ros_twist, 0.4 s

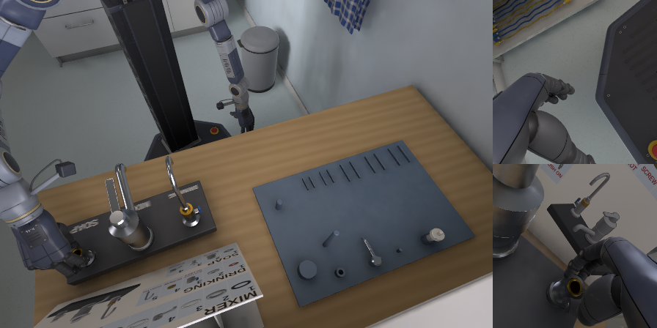R 480 -425 880, 0 0 -100, 100 -8 0, 23, tips 12 28 124, 26 64 125, 5 67 125, -10 43 56, -22 42 51. L 82 240 435, -49 0 -87, -87 0 49, 96, tips 15 12 123, 21 -106 124, 4 -106 125, -13 -107 122, -28 -104 102. Base. Camera 803 -199 1505, -42 28 -86, 57 82 0

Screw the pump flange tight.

right_twist: {linear: {x: 0.001, y: 0.002, z: -0.002}, angular: {x: -0.01, y: -0.02, z: 0.05}}
right_gripper: {position: 0.009}
right_thumb: {thumb_x: -0.025, thumb_y: -0.056, thumb_z: 0.033}
right_index: {index_x: 0.007, index_y: 0.024, index_z: 0.012}
right_middle: {middle_x: 0.002, middle_y: 0.029, middle_z: 0.016}
right_ring: {ring_x: 0.000, ring_y: 0.000, ring_z: 0.000}
right_little: {little_x: 0.000, little_y: 0.000, little_z: 0.000}
left_twist: {linear: {x: 0.000, y: 0.000, z: 0.000}, angular: {x: 0.00, y: 0.00, z: 0.00}}
left_gripper: {position: 0.096}
left_thumb: {thumb_x: 0.000, thumb_y: 0.000, thumb_z: 0.000}
left_index: {index_x: 0.000, index_y: 0.000, index_z: 0.000}
left_middle: {middle_x: 0.000, middle_y: 0.000, middle_z: 0.000}
left_ring: {ring_x: 0.000, ring_y: 0.000, ring_z: 0.000}
left_little: {little_x: 0.000, little_y: 0.000, little_z: 0.000}
cmd_vel: {linear: {x: 0.000, y: 0.000}, angular: {z: 0.000}}
